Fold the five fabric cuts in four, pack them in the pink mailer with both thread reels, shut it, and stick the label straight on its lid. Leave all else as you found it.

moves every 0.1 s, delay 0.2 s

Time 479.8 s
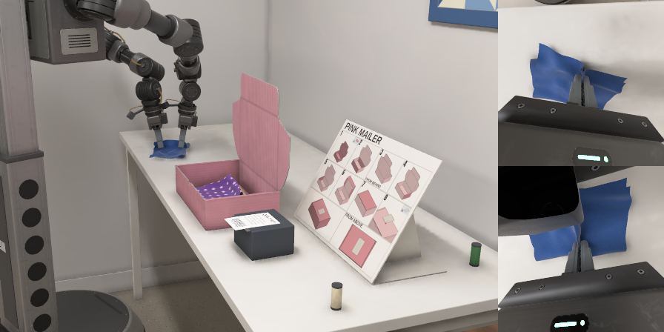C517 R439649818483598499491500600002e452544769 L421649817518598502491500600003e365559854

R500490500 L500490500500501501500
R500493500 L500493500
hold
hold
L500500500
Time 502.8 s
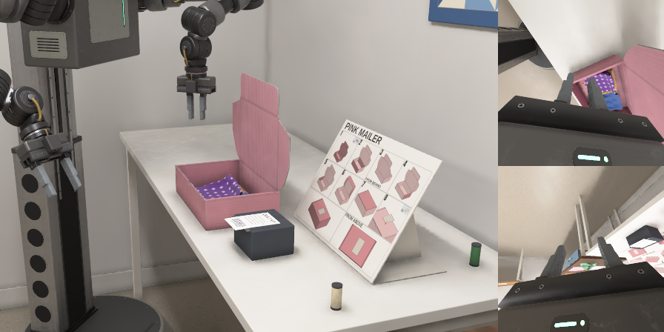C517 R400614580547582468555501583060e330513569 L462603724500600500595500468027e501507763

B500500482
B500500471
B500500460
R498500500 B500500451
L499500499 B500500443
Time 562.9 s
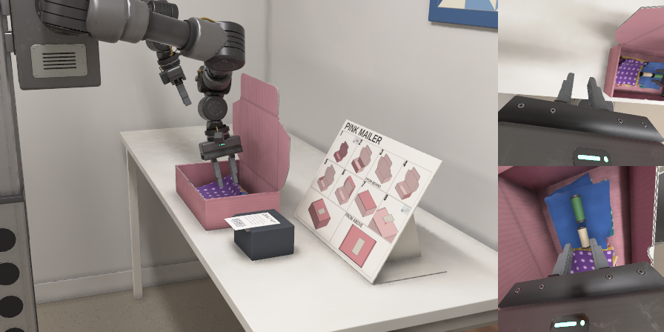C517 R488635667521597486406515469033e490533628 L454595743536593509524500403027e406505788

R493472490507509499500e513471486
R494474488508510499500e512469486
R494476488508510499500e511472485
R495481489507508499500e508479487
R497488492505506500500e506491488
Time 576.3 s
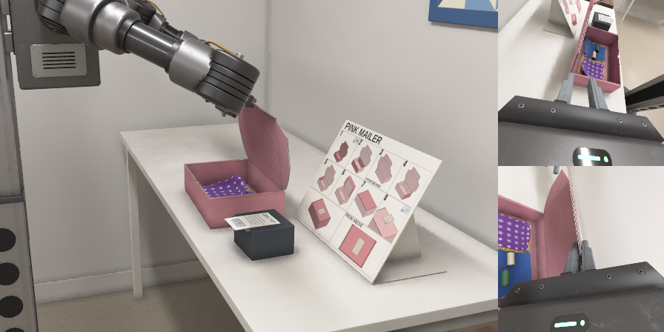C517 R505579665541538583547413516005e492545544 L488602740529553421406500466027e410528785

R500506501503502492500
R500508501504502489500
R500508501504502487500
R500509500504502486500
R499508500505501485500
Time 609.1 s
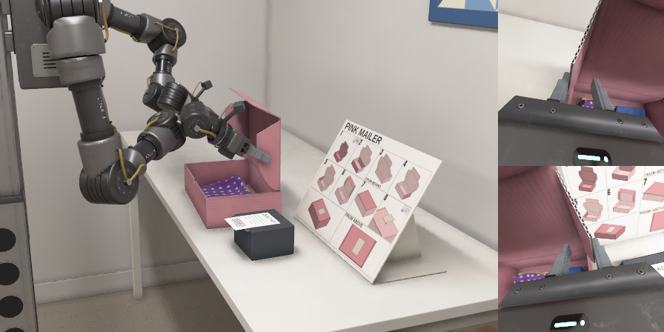C517 R514610641580551531536499407040e428605570 L491610715583552520523501403040e432545761

R494493490500486500500 L489493506500514500500e462493535
R494493489500486500500 L489493507500514500500e464490531
R495493487500486500500 L489493507500514500500e466487528
R495494489501488500500 L490494507500512500500e471487523
R496495490500490501500 L491495506499509500500e477488518
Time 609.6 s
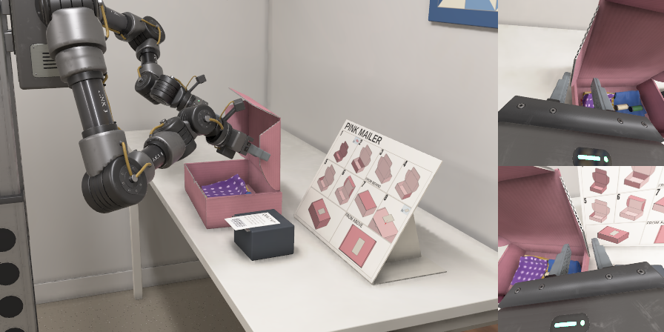C517 R511607636571551548557498418040e439594541 L486607718586552500499501400040e414543778

R497497493500492501500 L493496505499506500500e483492512
R499498495 L496498503500504500500e487496508
Le492499504
R500500500500499500500 L499500501500501500500
R500500500
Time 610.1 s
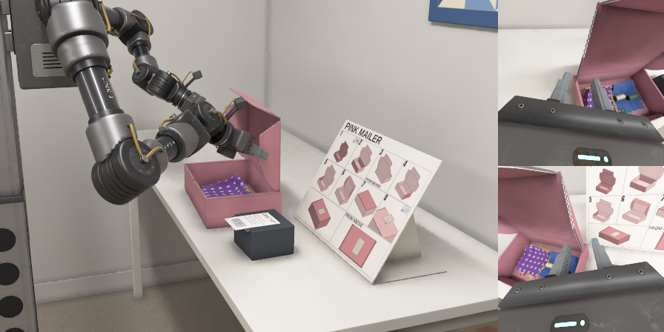C517 R510605632565552555565499424040e445585530 L483605720585552491489501401040e406540783

R500500500
hold
hold
R500499499500499500496 L500499500500501501504e497499502
L499497501e494497504
R500498497500497500500 L498494503500503502500e491492506
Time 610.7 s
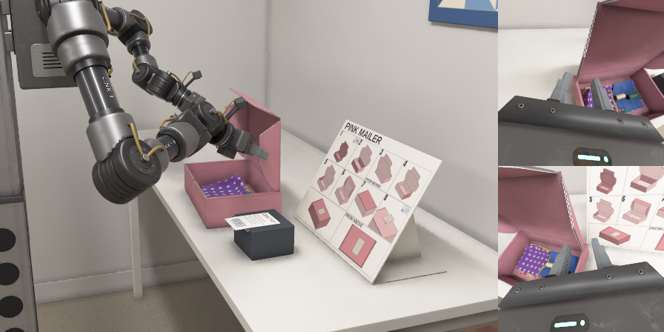C517 R510605632565552556566499425040e446585529 L483605720585552490488501401040e405540784

R500496495501496500500 L497492504500504502500e491486508
R501496492501494500500 L497489507501506504500e491478510
R501495491500493500500 L496487507501507505500e489475511
R503495489500491500500 L496484508501509506500e486471512
R503495489500490500500 L495482508501510506500e488469510
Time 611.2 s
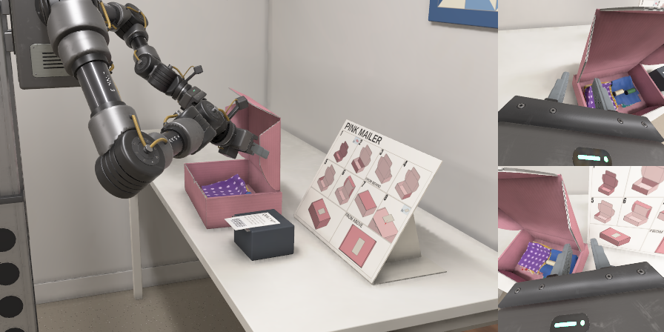C517 R510603629559551562573499431036e450578523 L481600723580557483479501402044e400532788

R503495488500488500500 L495480507501512507500
R503496488500487500500 L496479504502513508500
R504496489500487500500 L499479501503514508500
R505498491500487501500 L501479498503514508500
R506499493500487501500 L502479497503514507500
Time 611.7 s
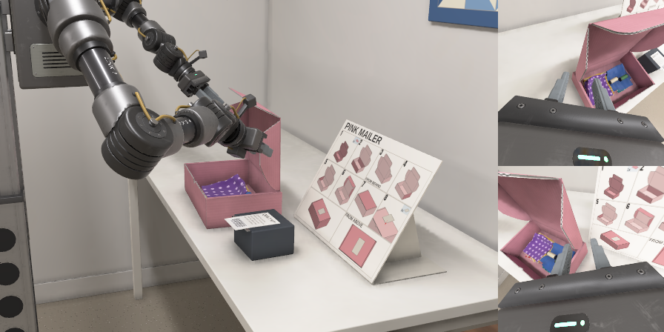C517 R512602624547551572584499446036e455565515 L479591725570566471461500408044e397516792

R507500495500487500500 L504479497504514507500
R509501497499487500500 L505479498504514507500
R511503498499487500500 L507480497504514506500
R513504498500487501500 L508482497505514506500
R514504499500487501500 L509483496505514506500
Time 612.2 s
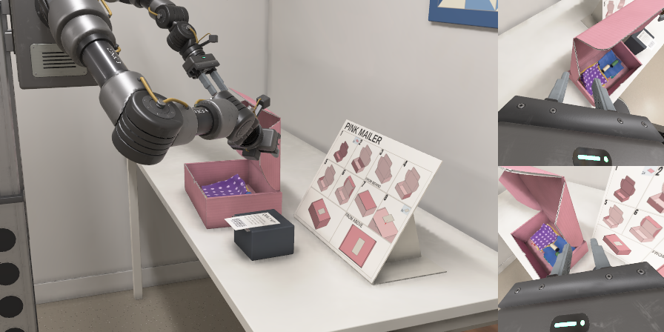C517 R516602621530552580594499466036e461559514 L481581724553575460440500420044e401502789

R516504499499487501500 L509483496505513506500
R515505500499487500500 L509486496505513505500
R514505500500487500500 L511487495506514505500e524477482
R512506500500487500500 L513489493506514505500
R509506501499487500500 L516489488507514505500
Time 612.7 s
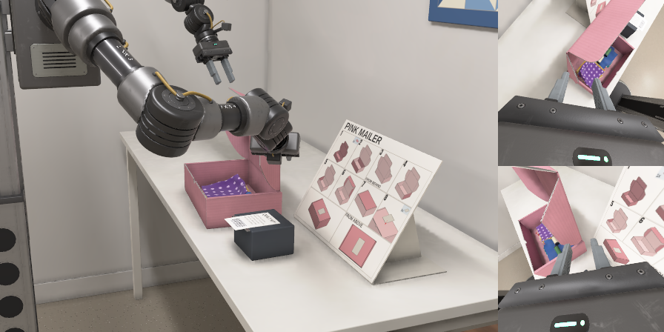C517 R524604621508552585600500490036e470558521 L487572722534584457421500439044e411492783

R507506503499487500500 L519490484507514505500
R505507506500487500500 L521491480507514505500
R504509509500487500500 L521493478507513504500
R502510512500488499500 L519496477507512503500
R501509513499489499500 L516499479506510502500
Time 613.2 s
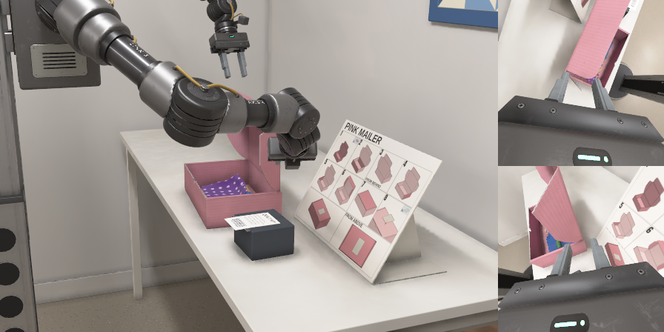C517 R527608623491552585599500511036e481556532 L495568714518590460410499457044e428483768

R499509513499490499500 L513504480505507501500
R499507512500492499500 L510508483505505500500
R499506510500494500500 L507511485504504500500
R500505507500495500500 L505510488503503500500
R500503505 L503507491
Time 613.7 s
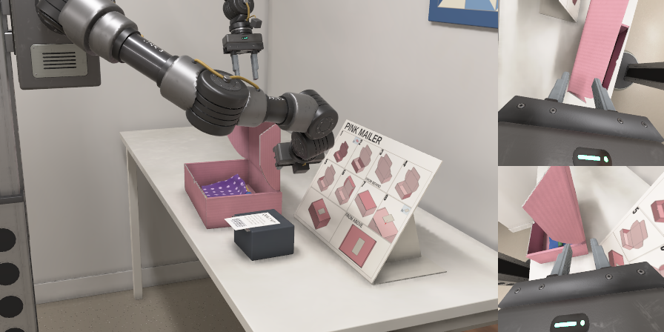C517 R527612629478552582596499526036e488554544 L502571704512594467405501469044e440482754

R499502503499498499500 L502504495501501499500
L501501498
R499500501500499500500 L500500499
hold
hold
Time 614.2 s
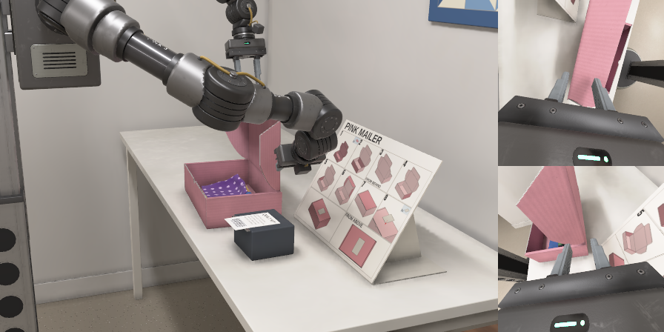C517 R526613630476553581595498530036e490553548 L503573702512594468404502470044e442483751

hold
L499501500
hold
L499503500500501500500
L499504500
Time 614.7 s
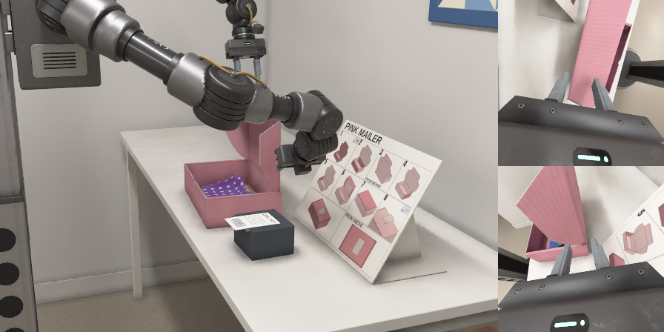C517 R527613630475553581595498530036e490553548 L503573702512594468404502471044e442483751

L499506500499502500500
L499506500
L499506501
L499506501
L499506500
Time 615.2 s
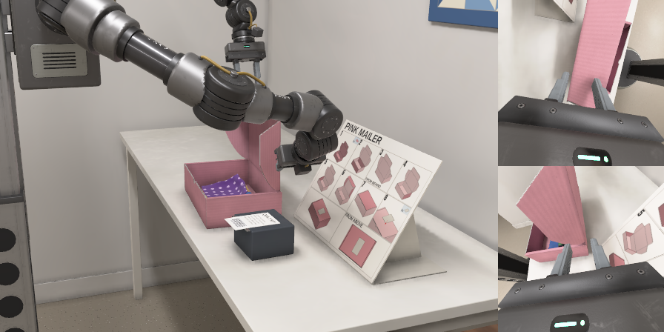C517 R527613630475553581595498530036e490553548 L502576702511594467404502473044e442485752

L499506500
L500506500500501500500
L500507500
L500507500
L500507500
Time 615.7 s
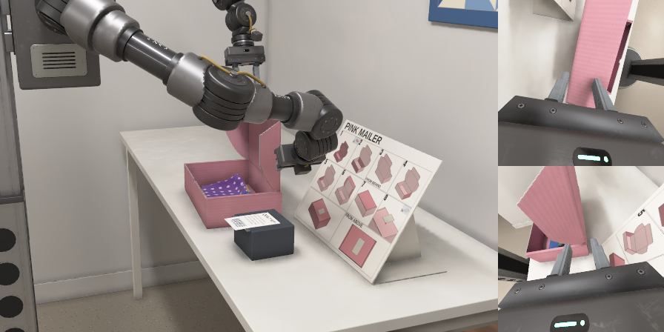C517 R527613630475553581595498530036e490553548 L502579702510594467404501473044e443487752

L500507500
L501507500
L501507501
L501507501
L500507500
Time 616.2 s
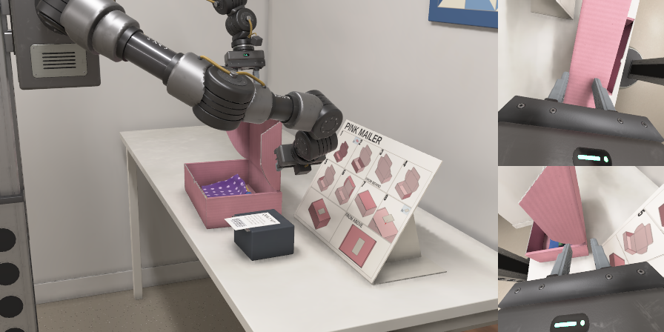C517 R527613630475553581595498530036e490553548 L502582702510594467404501473044e444489752

L500507500
L500507500
L500509500
L500511500
L501501500500500500500
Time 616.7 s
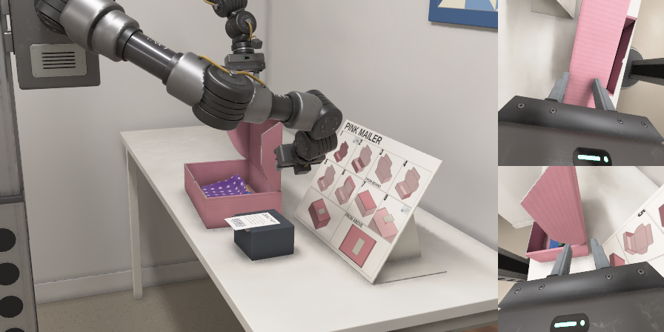C517 R526613630475553581595498530036e490553548 L502583702512594467404503473044e444490752

L500501500500500501500
hold
L500501500
hold
hold
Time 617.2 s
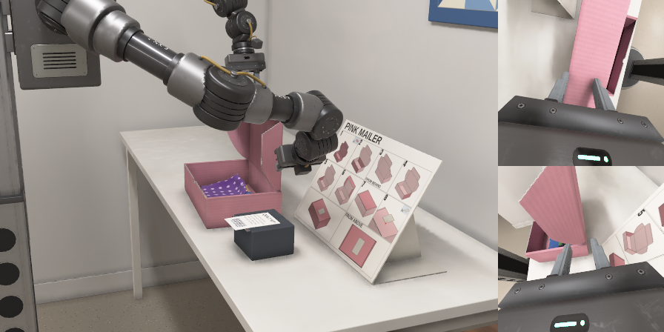C517 R527613630475553581595498530036e490553548 L503583702511594467404502473044e444490752

L500501500500500500514
L500501500
hold
L499501500500500501500
hold
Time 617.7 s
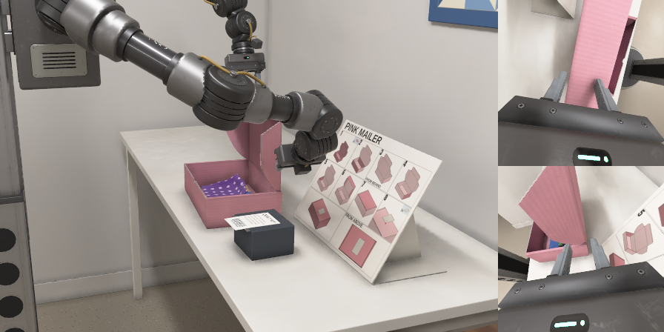C517 R527613630475553581595498530036e490553548 L502583702511594467404502473058e444490752

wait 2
L500501500
L500502500501499500500
L500504501
L500506501
L501508501
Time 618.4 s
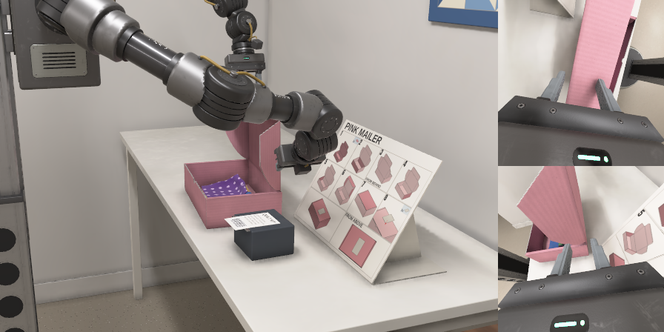C517 R527613630475553581595498530036e490553548 L502584702510594468404501473058e444490751

L501508501
L502507501
L502507501
L502507501
L503508501
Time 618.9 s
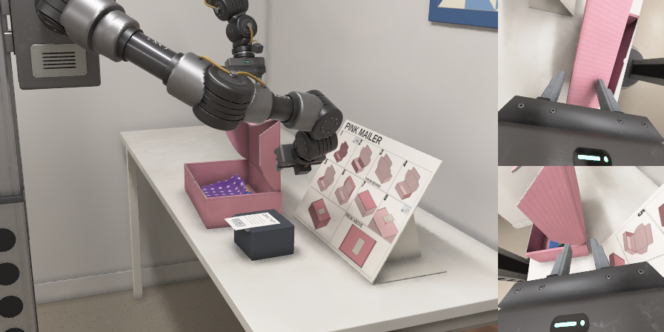C517 R527613630475553581595498530036e490553548 L503587702510594468404501472058e445492751

L503508502
L504508502
L504507502
L504507502
L504507502
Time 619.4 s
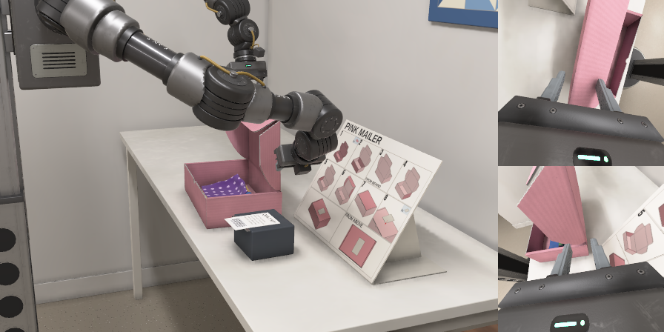C517 R526613630475553581595498530036e490553548 L504590702510594468404501472058e446494750

L504507502
hold
L502504501
hold
hold
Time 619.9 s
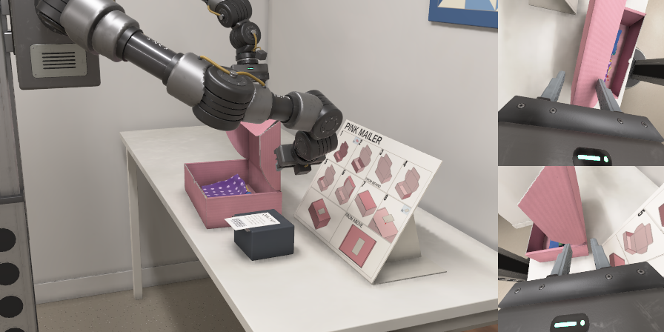C517 R526613630475553581595498530036e490553548 L505591703510594468404501472058e447496750

hold
L501503501500500499497
L501504501
L501505501500501499500
L502506501500501499497
L502506501
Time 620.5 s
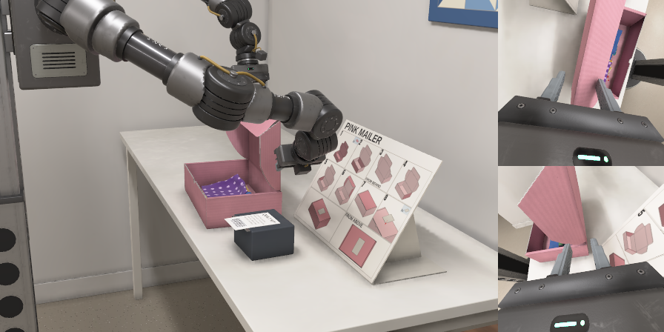C517 R526613630475553581595498530036e490553548 L505592703510594467404501472056e447496750

L502506501500500499497
L501506501
L501506500501500499497
L501506500
L501505500500500499497
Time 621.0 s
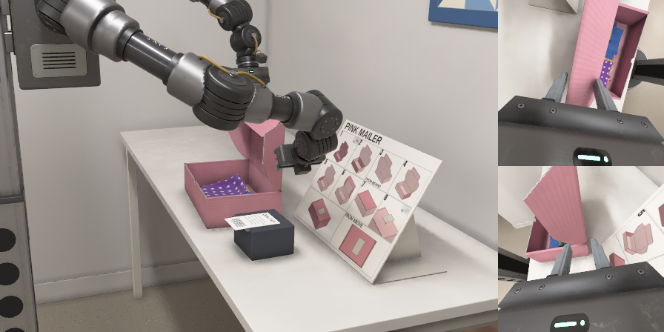C517 R526613630475553581595498530036e490553548 L506594703511594467404502473047e447498750

L501504501
L500503501500500500497
hold
L500502500500500500497
hold
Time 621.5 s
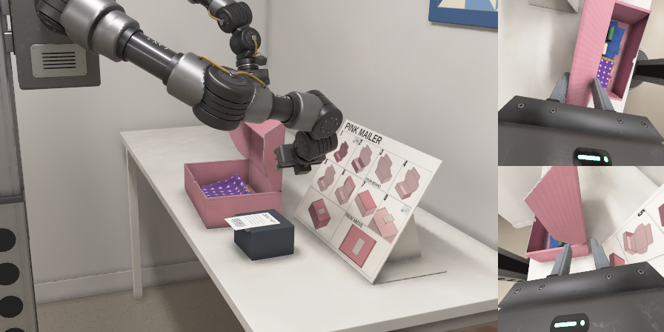C517 R526613630475553581595498530036e490553548 L506595703511594467404502473041e447499750

L501501500500500499497
hold
L501501500500500500497
hold
L500501500500500500497
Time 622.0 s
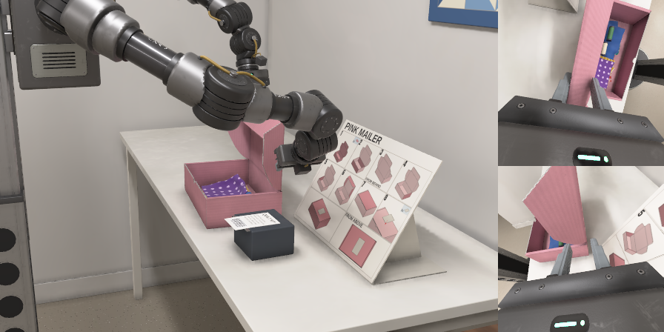C517 R526613630475553581595498530036e490553548 L506595703511594467404502473034e447499750

hold
L500501500501500499497
hold
L501501500500500499497
hold
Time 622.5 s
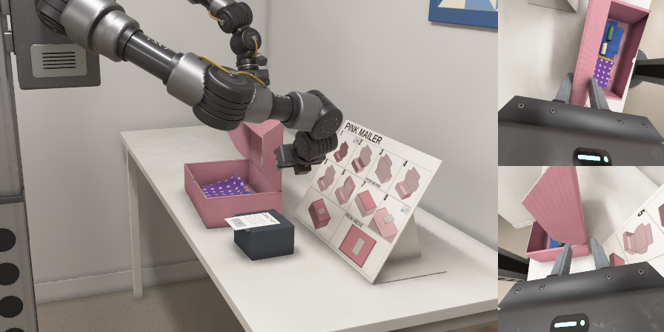C517 R527613630475553581595498530036e490553548 L506595703511594468404502473030e448499749

L501501500500500500497
hold
L500501500500500500497
hold
L500501500500500499497
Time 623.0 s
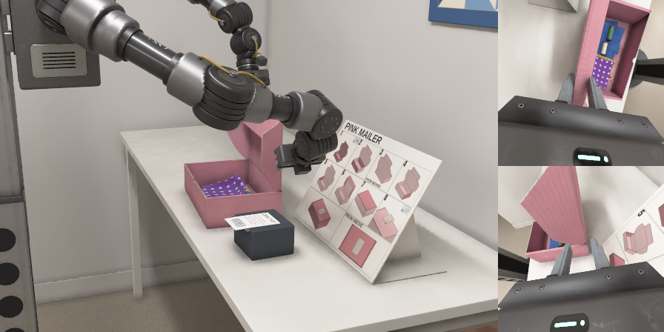C517 R527613630475553581595498530036e490553548 L506595703510594467404501473023e448499749

hold
L501500500500500499497
hold
L501500500500500500497
hold
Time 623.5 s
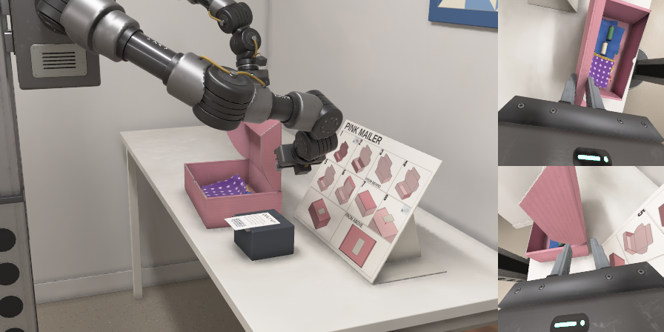C517 R527613630475553581595498530036e490553548 L506595703511594467404502473019e448499749

L500500500500500499497
hold
hold
hold
hold
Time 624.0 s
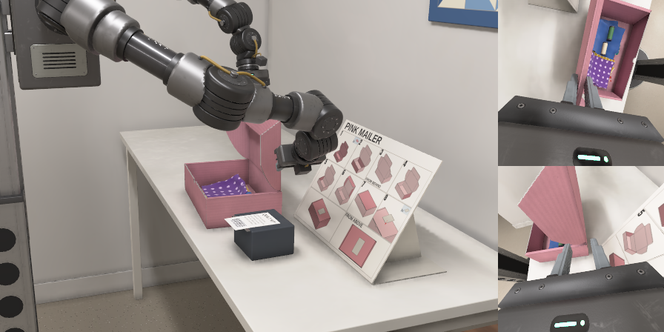C517 R527613630475553581595498530036e490553548 L506595703511594467404502473014e447499750

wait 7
L500500500500500500540
L500500500500500500540
L500500500500500500540
L500500500500500500536
hold
hold
hold
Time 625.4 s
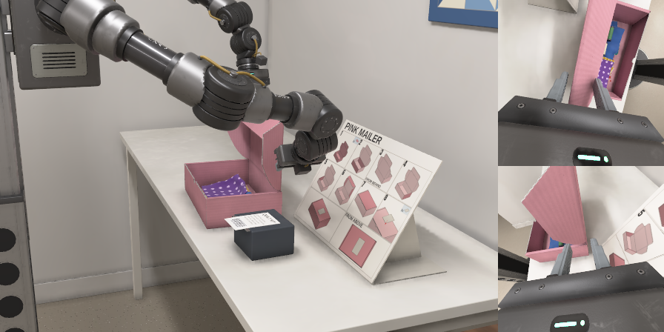C517 R526613630475553581595498530036e490553548 L506595703511594467404502473055e448499749

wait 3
L500499500
L500497500
L499494500
L499492500501500500500
L498490500
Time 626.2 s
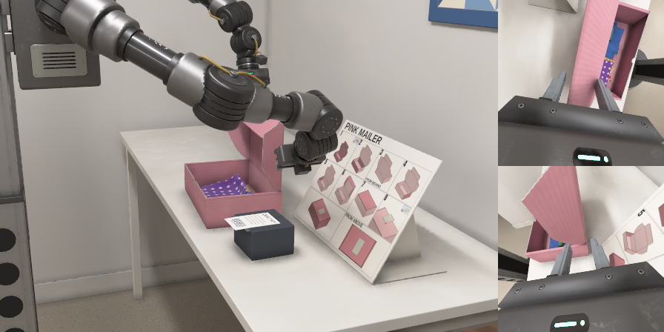C517 R527613630475553581595498530036e490553548 L506594703511594467404501473055e447498750

L498488499
L497486499
L495485499
L495482499
L495479500
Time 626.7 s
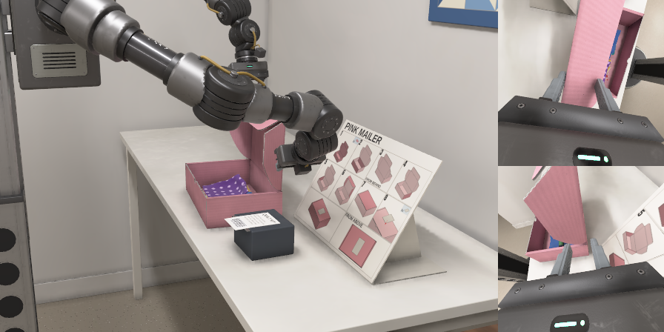C517 R527613630475553581595498530036e490553548 L504588703511594468404502473055e446493751

L496475501499500499500
L497473503498500499500
L497476506497500500500
L497484508497500500500
L496492510496500499500
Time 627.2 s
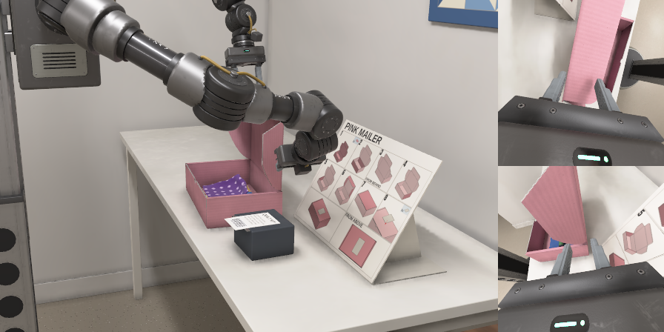C517 R527613630475552581595498530036e490553548 L502576704512593466404502473055e441486754

L495496514495500499500
L494498519494500499500
L494498524493500499500
L493499526492500498500
L493499527492500498500
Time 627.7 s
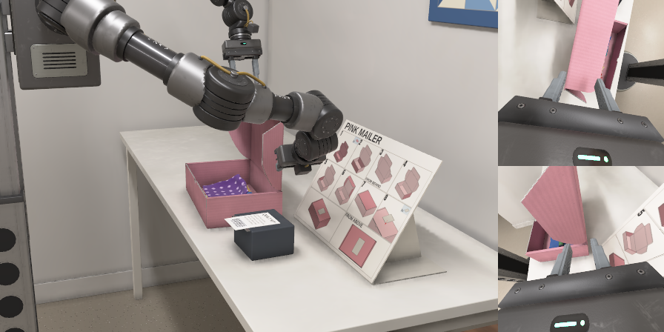C517 R527613630475552581595498530036e490553548 L500573711513590458404501473055e435487763

L493499526492500499500
L494499524492500499500
L494500521492500498500
L494502518492500498500
L494505517492500498500
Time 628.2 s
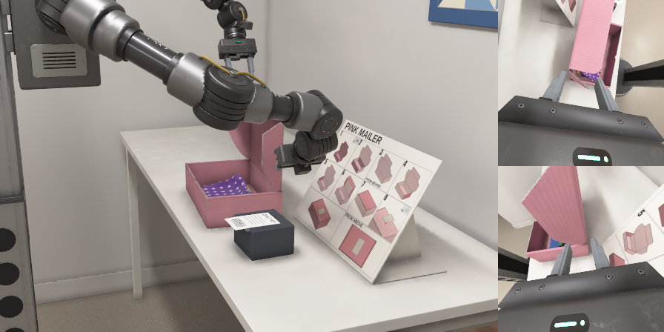C517 R527613630475553581595498530036e490553548 L497573724516583446404500473055e425492774

L495510516492500498500
L495515516492500498500
L495519515493500498500
L495521514493500498500
L496523513492500498500
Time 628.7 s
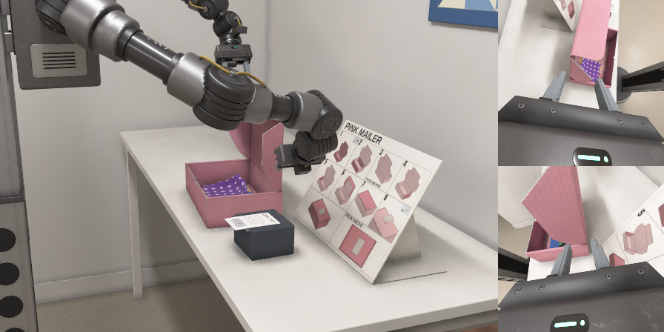C517 R527613630475553581595498530036e490553548 L494579732518574435404500473055e419501780

L496525511492500498500
L497526510493500498500
L498525507494500498500
L499524504494500498500
L500523501495500498500
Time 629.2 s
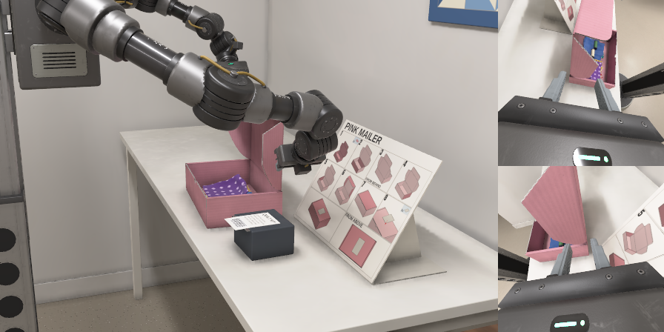C517 R527613630475553581595498530036e490553548 L492592738520564426404500473055e418513782

L501521499496500498500
L502521497496500498500
L502520496496500498500
L502519495497499498500
L503517494497499499500
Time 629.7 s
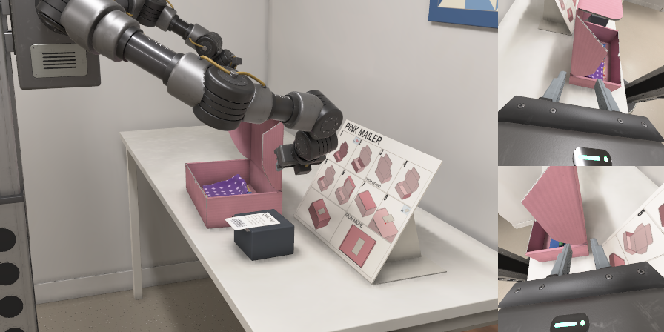C517 R527613630475553581595498530036e490553548 L493602737522558421404501474055e419524780

L503516493498500499500
L503515493498500499500
L504512494
L503511494499500499500
L503508496499500499500
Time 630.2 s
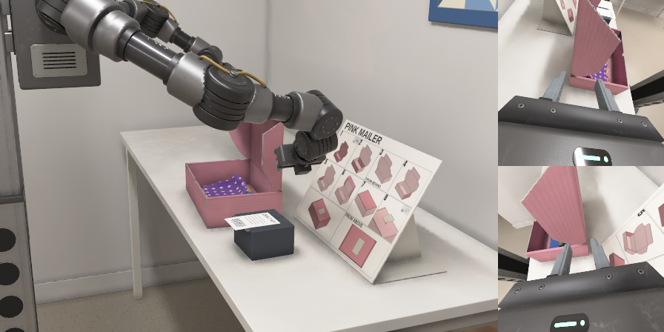C517 R527613630475553581595498530036e490553548 L495610734523554419404501473055e421532777

L501508496
L501505497
L501503498
L501502499
L500501499
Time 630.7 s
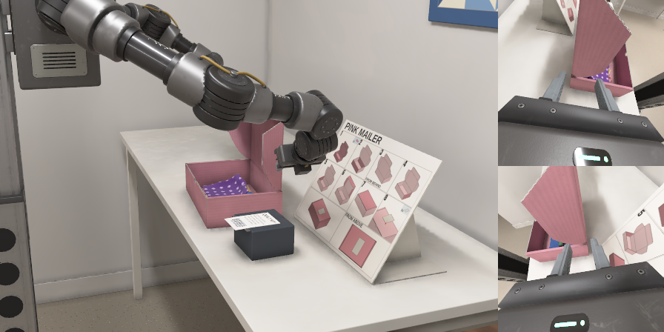C517 R527613630475553581595498530036e490553548 L496613732524554419404502473055e422535775

hold
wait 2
R500500500500500500519
hold
R499500501500501500500 L502499499
R499500503 L503499499499500500500
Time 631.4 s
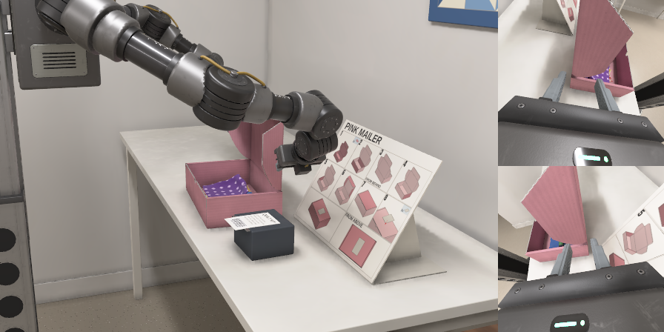C517 R527613630475553581595498530046e490553548 L496613732524554419404502473055e422535775

R498500503500502501500 L504499498
R498499504 L504500498
R498500505499502501500 L505500497500500501500
R499499506 L505500496
R498500506 L505499496
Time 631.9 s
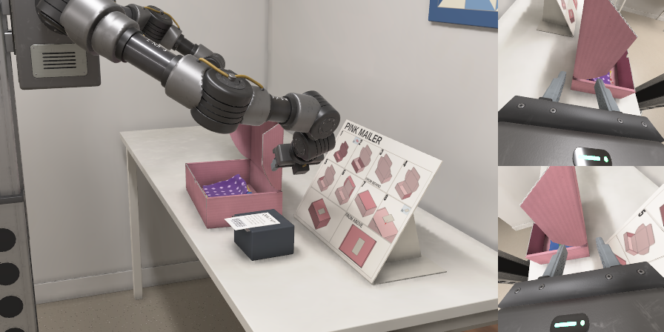C517 R526613632477553582596500527055e489555547 L498613731523553418404501473055e424536773

R498500506500501500500 L504499496
R498500506 L503500496499500500500
R498499506 L503500495
R498500506 L502500494
R498500506 L502499494
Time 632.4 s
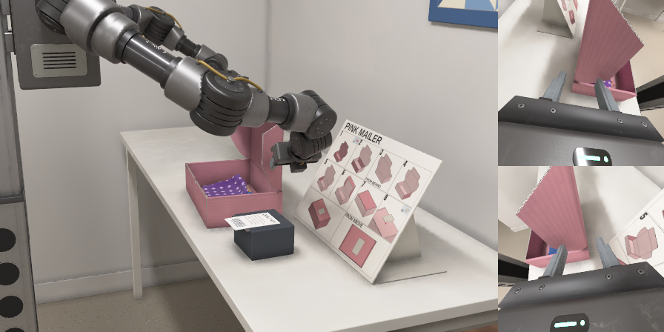C517 R525613635478553582597500526055e489556548 L500613729523552418404500473055e426537771

R498500505 L502500494
R498499505 L502499494
R498500505 L501500493
R498500506 L501500494
R497500506 L501500494
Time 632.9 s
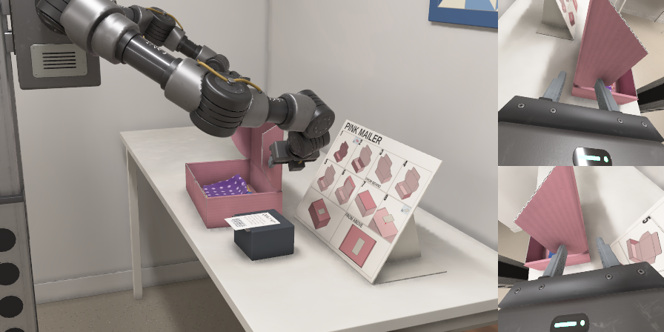C517 R524613638478553582597500526055e489557549 L501613726523552418404500473055e427537771

R497500506 L500500494
R497500505 L499500494
R497500505 L499500494
R497499505 L500500493
R497499505 L500500493
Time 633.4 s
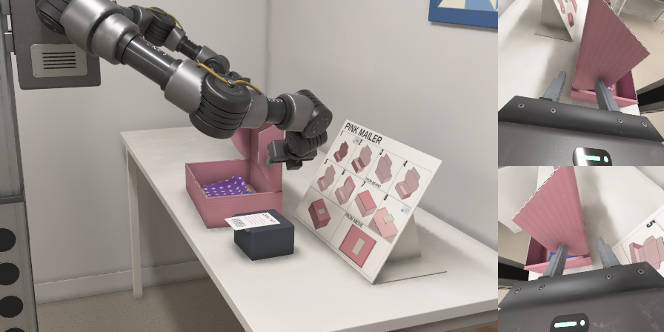C517 R523613640478553582596500526055e489558550 L501613723523552418404500473055e427537771

R497499505 L500500493
R497500506 L500500494
R498500506 L501499494
R498500506 L501499494
R498500506 L502500493
